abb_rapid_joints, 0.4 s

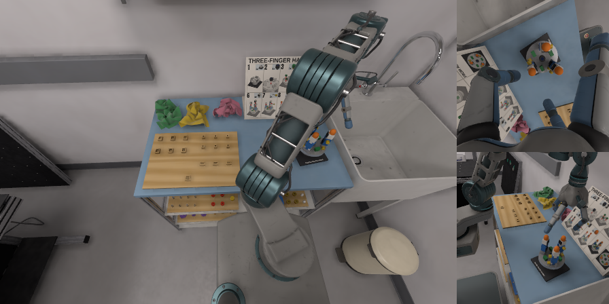R joints -22 63 21 77 -1 82 -155, 528 -216 249, 0 0 -100, -40 92 0, 70, tips 0 -45 157, 124 0 138, 0 44 158, -124 0 138. Torso joints 592. Base. Head -2 57. Camera 10 161 731, 55 -2 -83, -3 -100 0
MoveAbsJ [-21.6,63.3,21.3,76.8,-0.8,81.7,-154.6], vmax, fine, tool0;
g_MoveTo 70.0;
Set_thumb [0.0,-44.9,157.4];
Set_index [124.0,0.0,138.1];
Set_middle [0.0,44.1,157.7];
Set_ring [-124.1,0.0,137.9];
Set_torso [591.6];
Set_base [0.0,0.0,0.0];
Set_head [-1.9,56.6];

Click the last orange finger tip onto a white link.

Stop;
